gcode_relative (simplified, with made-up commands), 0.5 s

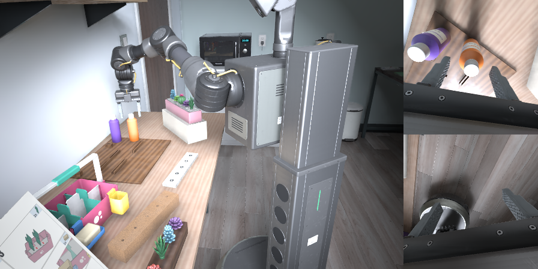R 505 -416 35, 0 0 -100, 0 -100 0, 110. L 627 412 142, 0 0 -100, -27 -96 0, 73. Camera -721 677 604, 83 -39 -40, -44 -90 -4

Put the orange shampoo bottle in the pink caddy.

T2 G91 G1 X-0.3 Y0.7 Z-0.8 A0.0 B0.1 C0.0 S67.2
